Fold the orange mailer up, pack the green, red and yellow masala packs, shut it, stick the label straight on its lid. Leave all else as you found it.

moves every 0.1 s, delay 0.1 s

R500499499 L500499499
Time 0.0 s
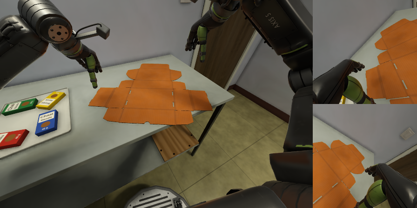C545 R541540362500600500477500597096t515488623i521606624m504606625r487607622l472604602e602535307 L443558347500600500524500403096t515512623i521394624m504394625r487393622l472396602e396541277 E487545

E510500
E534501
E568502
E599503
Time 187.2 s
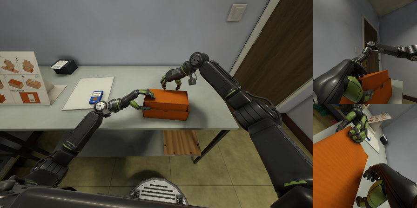C549 R525606377504597522402500518057t515511624i521583625m504584625r488584622l473587609e583573300 L495603341589545495462568437044t515480624i521421625m504421625r488418622l473418609e409614265 E506549

R516476497500503503500t501517498i500488499m500490499 L500513490492501501500t499505500m500501500
R516481494499503504500t500510500i500489500m500490500r500491500l500493499 L500509493494501501500t501500500m500501500r500503500
R510491496t500505500i500497500m500498500l500498499
Rt501514497i500492499m500495499r500496500l500496500 Lr500503500l499502501
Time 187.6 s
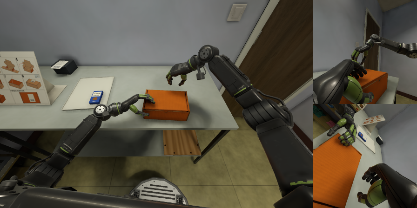C549 R531598376500597522403495522036t516522624i521573625m504574625r488573622l473576609e588571299 L494608338588546490460561431051t515487624i521421625m504421625r487419622l473416609e406613262 E506549

R499499499499500500500t499502500i500497500m500495500 Ll499503501
R499499499t500509498i500495499m500496499 Lt500499500
Rt499494502i500502501m500500501 Lr501503500l499503500
Rt500502500i500499500m500500501 L501499499500500500500l499503500
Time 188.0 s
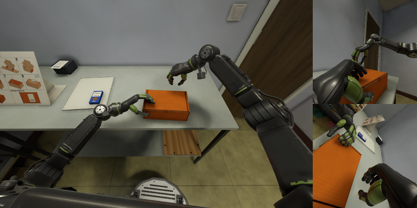C549 R531598376500598522403496522025t515529623i521568624m504570624r488570622l473572609e588571299 L494608338588546490460561431051t515486624i521421625m504421625r487420622l473417609e406613262 E506549

Rt501512497i500494499m500497499 Ll499504500
Rt503525492i499487497m500492498
R500498499t502523491i499487496m500492497 Lr500500499
Rt501514495i499491498m500494499
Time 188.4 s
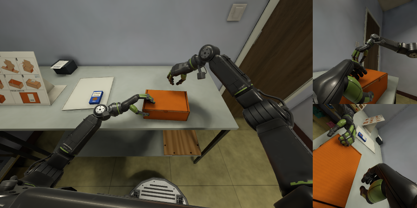C549 R531598376500598522403496522000t517547618i520559622m504565623r488570622l473572609e588571299 L494608338588546490460561432050t515486624i521421625m504421625r488422622l472418609e406613262 E506549

Rt498478507i501510503m500504502
Rt498476507i501511503m500507502 Lr499499500
Rm500506502
hold
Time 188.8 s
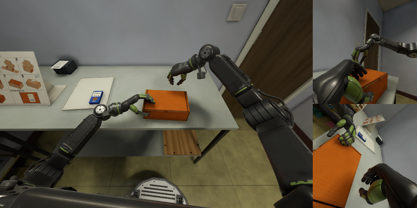C549 R531598376500598522403496522023t515530624i521567625m504568625r488570622l473572609e588571299 L494608338588546490460561432050t515486624i521421625m504421625r488421621l472418609e406613262 E506549

R502498498500500501500
R513491491497504505500 L500501497498500500500
R526482483494508510500 L500501495497500500500t500495500i500505500m500505500r500504501
R531479480492509512500 L499494497500500500500t500488500i500512500m500512500r500512501l500502500
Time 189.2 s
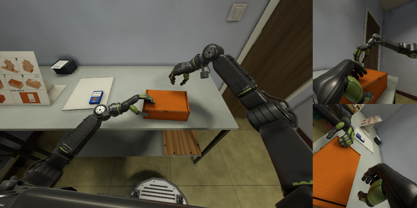C549 R536594372494598517405489528029t515525624i521569625m504569625r488570622l473572609e594572296 L494608337588546489460560430049t515485624i521421625m504421625r487421621l472418609e406613262 E506549

R528482481492508511500 L496485502505500500500t500488500i500512500m500512500
R521487485494506509500 L494478508508501502500t500497500i500502500m500501500r500506500l500501500
R515490490496504506500 L493476511510503506500t501491498i499504499m500502499r500503499l500502500
R508494495497502503500 L493478513511506513500t500499500i500502500m500501500l500511500
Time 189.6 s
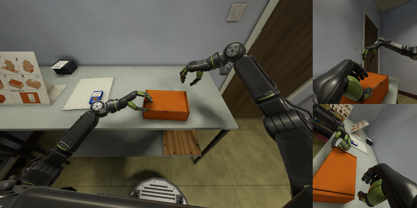C549 R545588366482598510410480538029t515525624i521569625m504569625r488570622l473572609e602574290 L492601340586550492456565438031t515475624i521430625m504429625r487431622l472420609e404610266 E506549

L495482513511508520500t501487497i499510498m500506499l500511500
R500499499 L496485513511510524500t502478493i500514496m500508498
L497487513511511527500t500499500i500501500m500501500
L497487513511511528500t499509503i500494502
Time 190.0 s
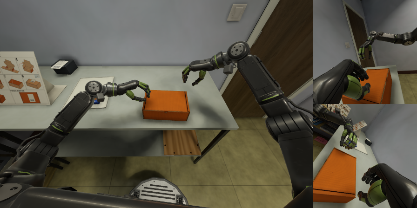C549 R545588366481598508410479539029t515525624i521569625m504569625r488570622l473572609e603573290 L489596345567574491431556454005t516459620i521442623m504436624r487433621l472431609e401600278 E506549

L497488512511511528500
L497488511511511526500i500496501
L498489511510510524500t500502500
L499491508508507519500
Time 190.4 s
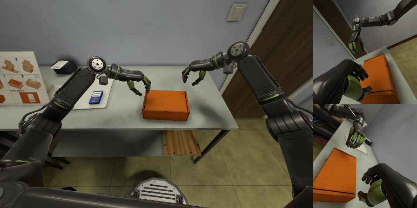C549 R545588366481598508410479539029t515525624i521569625m504569625r488570622l473572609e603573290 L486592352526597498406525477024t515473625i521434626m504434625r487433621l472431609e406582297 E506549

L499494505506505513500
L499497501503503507500
hold
L500499499
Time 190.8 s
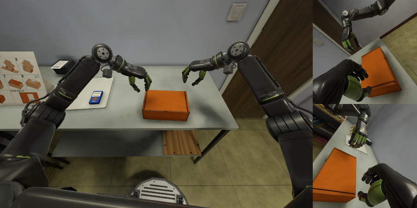C549 R545588365481598508410479539029t515525624i521569625m504569625r488570622l473572609e603573290 L485590354513599502403513482024t515472624i521434625m504434625r487433621l472431609e409578301 E506549

hold
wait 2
R500498500501501501500e502498499
R500498502503503502500e505497498
R501497504505504502500e507497496
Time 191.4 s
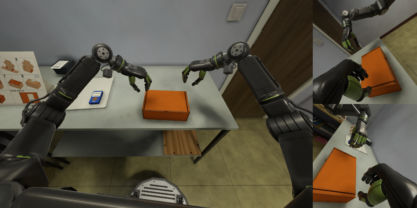C549 R545588366480598510411478540029t515525624i521569625m504569625r488570622l473572609e604573289 L485590354513599502403514482024t515473624i521434625m504434625r487433621l472431609e409578301 E506549

R501496505506504503500e509496494
R502495506507505504500e511496492
R502495506508506505500e513496490
R503495506509507506500e515495488
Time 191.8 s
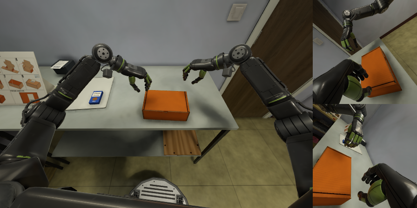C549 R546587369477596519415471543029t515525624i521569625m504569625r488570622l473572609e608572287 L485590354513599502403514482024t515473624i521434625m504434625r487433621l472431609e409578301 E506549

R505495506509508508500e517493486
R507495505509509509500e518493484
R509495503510510509500e517494484
R512496501510510510500e518494481
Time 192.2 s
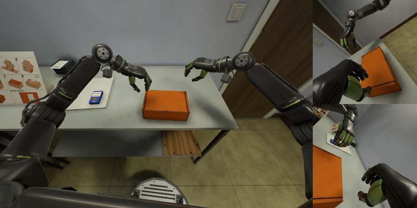C549 R548585373470589534424456548029t515525624i521569625m504569625r488570622l473572609e615568280 L485590354513599502403514482024t515473624i521434625m504434625r487433621l472431609e409578301 E506549

R515496499509511511500e518491480
R519497498509513512500e518492477
R523497496508514513500e517493476
R527499493507515513500e516494475
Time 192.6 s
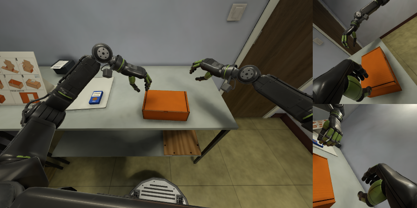C549 R555583374464578552442438552029t515525624i521569625m504569625r488570622l473572609e623565271 L485590354513599502403514482024t515473624i521434625m504434625r487433621l472431609e409578301 E506549

R531499491507516513500e515494475
R534499489507517513500e514491474
R537500487506518513500e512494474
R539501484506518512500e510495475
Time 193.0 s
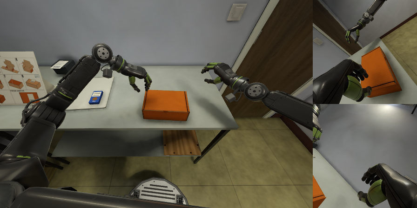C549 R571583370466562570473422556029t515525624i521569625m504569625r488570622l473572609e632561256 L485590354513599502403514482024t515473624i521434625m504434625r487433621l472431609e409578301 E506549

R540503482505518511500e509495475
R539503481505518510500e507495478
R538504480504518509500e506493480
R535504480503516508500e505495481
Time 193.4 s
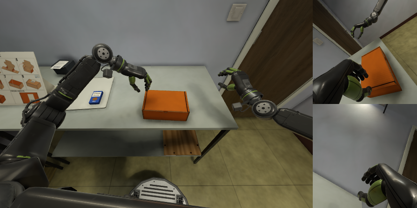C549 R589585363478552583502415553029t515525624i521569625m504569625r488570622l473572609e635558246 L485591354513599502403514482024t515473624i521434625m504434625r487433621l472431609e409578302 E506549

R532503481503514506500e504497482
R527503482503513505500e503497486
R521502485502511504500e502497490
R515502488501508503500e501498493
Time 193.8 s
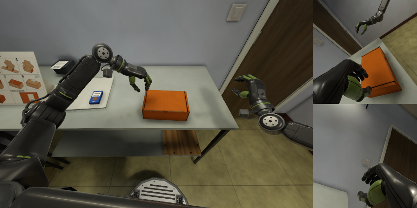C549 R603586355491546588521414547029t515525624i521569625m504569625r488570622l473572609e636557239 L485590354513599502403514482024t515473624i521434625m504434625r487433621l472431609e409578302 E506549

R509501492501504502500
R504500496500502501500
R501499498
hold
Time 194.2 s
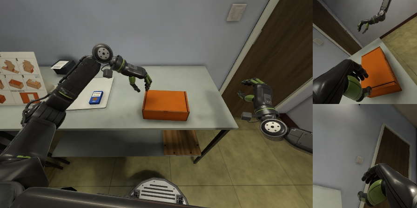C549 R607587353495546589526415545029t515525624i521569625m504569625r488570622l473572609e637556238 L485591354513599502403514482024t515473624i521434626m504434625r487433621l472431609e409578302 E506549

hold
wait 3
R498498500
hold
hold
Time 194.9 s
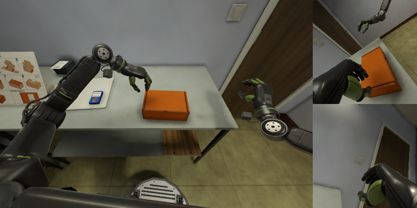C549 R607587353495546589526415545029t515525624i521569625m504569625r488570622l473572609e637556238 L485591354513599502403514482024t515473624i521434625m504434625r487433621l472431609e409578302 E506549

hold
B501502502
B504506509
B509513519
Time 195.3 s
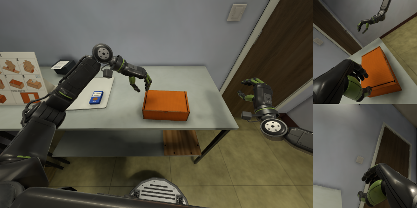C549 R607587353495545589526415545029t515525624i521569625m504569625r488570622l473572609e636556238 L485590354513599502403513482024t515472624i521434626m504434625r487433621l472431609e408578302 E506549

B513520530
R496498502500500499500 B517527539
R496498501 B521533548
B524539556
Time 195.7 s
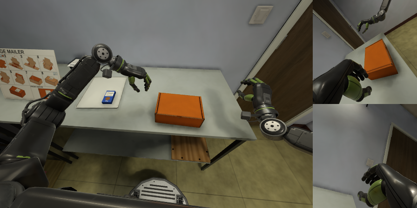C549 R606587353495545589525414545029t515525624i521569625m504569625r488570622l473572609e636556239 L484591354513599502403513482024t515472624i521434626m504434625r487433621l472431609e408578302 E506549

B526543563
B528547568
B530551573
B531554576
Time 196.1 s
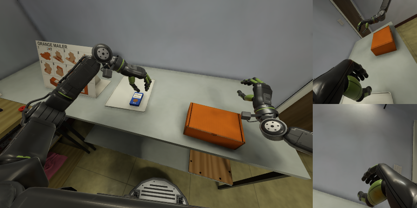C549 R607587353495546589525414545029t515525624i521569625m504569625r488570622l473572609e639556232 L484591354513599502403513482024t515472624i521434626m504434625r487433621l472431609e413578302 E506549

B532555579
B532555579
B532555579
B531554577
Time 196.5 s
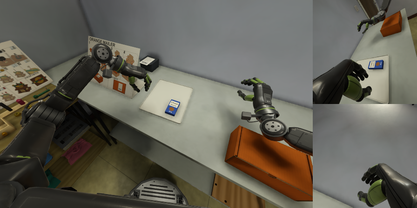C549 R607587352495546589525414545029t515525624i521569625m504569625r488570622l473572609e637556237 L485591354513599502403514482024t515472624i521434626m504434625r487433621l472431609e408578301 E506549

B530552574
B529548569
B526544563
B524539557
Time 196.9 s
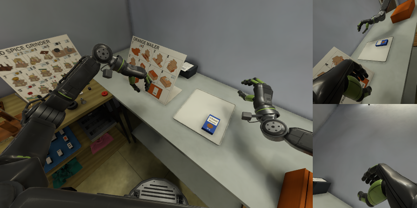C549 R607587352496546589525414545029t515525624i521569625m504569625r488570622l473572609e637556237 L485591353514599502403514482024t515473624i521434626m504434625r487433621l472431609e409578301 E506549

B521533549
B517527540
B513521531
B509515521
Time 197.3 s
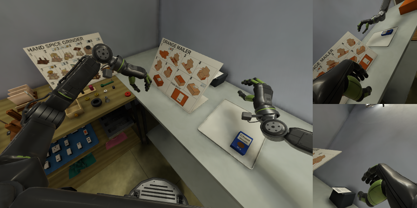C549 R607587352496546589525414545029t515525624i521569625m504569625r488570622l473572609e638556237 L485591353514599502403514482024t515473624i521434626m504434625r487433621l472431609e409578301 E506549

B505508511
hold
hold
hold
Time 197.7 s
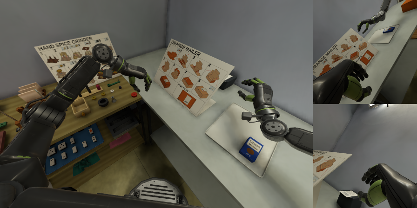C549 R607587352496545589525414545029t515525624i521569625m504569625r488570622l473572609e637556237 L485591354514599502403514482024t515473624i521434626m504434625r487433621l472431609e409578301 E506549

hold
hold
hold
hold
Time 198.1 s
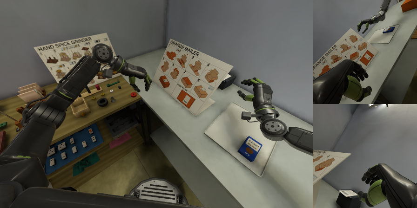C549 R607587353495546589525414545029t515525624i521569625m504569625r488570622l473572609e637556238 L485591354513599502403513482024t515473624i521434625m504434625r487433621l472431609e409578302 E506549

hold
hold
R500504506
R501510515
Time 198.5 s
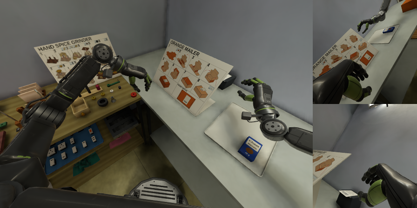C549 R607588354495545589525414545029t515525624i521569625m504569625r488570622l473572609e637557239 L485591354513599502403514482024t515473624i521434626m504434625r487433621l472431609e409578302 E506549

R503517526500499501500
R504523535499499502500
R503525538
R502524537499500501500
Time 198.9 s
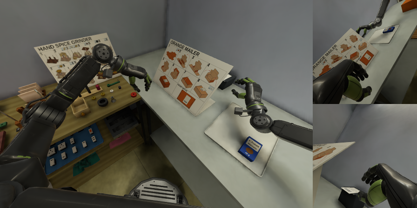C549 R609596366493546589526415546029t515525624i521569625m504569625r488570622l473572609e634560249 L485591354513599502403513482024t515473624i521434626m504434625r487433621l472431609e409578302 E506549

R501520535
R500518531e483511533
R500513523
R500507514500501501500
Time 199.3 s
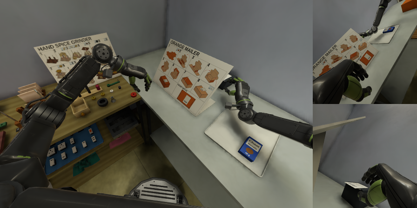C549 R609605382493546588526415546029t515525624i521569625m504569625r488570622l473572609e626567265 L485591354513599502403514482024t515473624i521434626m504434625r487433621l472431609e409578301 E506549

R500503506
hold
hold
hold
R499499504
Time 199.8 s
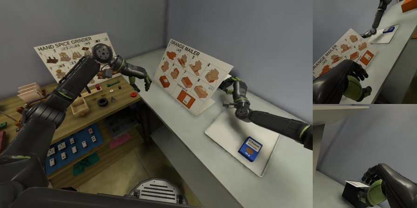C549 R610606384493546588528416546029t515525624i521569625m504569625r488570622l473572609e625568267 L485590354513599502403514482024t515473624i521434626m504434625r487433621l472431609e409578301 E506549

R499500510
R498502517499500499500
R498504523
R498503525500501500500
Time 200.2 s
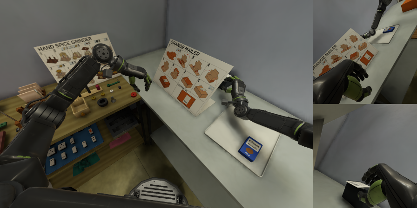C549 R609607390493547588527416547029t515525624i521569625m504569625r488570622l473572609e621570273 L485591354513599502403513482024t515473624i521434626m504434625r487433621l472431609e409578301 E506549

R499503523
R500501518
R500500512t500505500i500496500m500495500r500494500l500495500
R499499506
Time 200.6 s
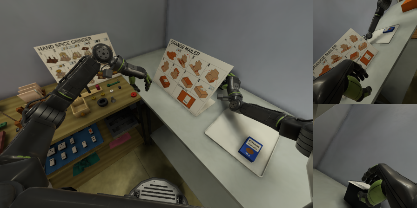C549 R609609399494547588528416547029t515525624i521569625m504569625r488569622l473572609e614573279 L485591354513599502403514482024t515473624i521434626m504434625r487433621l472431609e409578301 E506549

R499499503i500495500m500495500r500494500l500495500
Rt500504500i500495500m500495500r500494500l500495500
Ri500495500m500495500r500494500l500494500
Rt500503500i500495500m500495500r500494500l500494500
